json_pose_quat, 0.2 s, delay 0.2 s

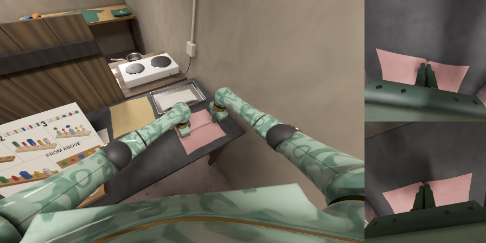R 532 -246 14, 1 1 -100, -94 -35 -1, 3. L 452 -38 14, 1 -1 -100, 94 33 1, 3. Base. Head -6 55. Camera 121 -7 627, 57 -6 -82, -10 -99 0
{"right": {"position": [0.532, -0.246, 0.014], "rotation": [0.007, -0.820, 0.572, 0.000], "gripper": 0.003}, "left": {"position": [0.452, -0.038, 0.014], "rotation": [0.007, 0.577, 0.817, -0.001], "gripper": 0.003}, "base": [0.000, 0.000, 0.000], "head": [-0.101, 0.964]}

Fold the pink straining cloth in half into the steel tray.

{"right": {"position": [0.531, -0.246, 0.040], "rotation": [0.007, -0.818, 0.575, 0.001], "gripper": 0.006}, "left": {"position": [0.451, -0.038, 0.040], "rotation": [-0.003, 0.577, 0.817, -0.001], "gripper": 0.005}}
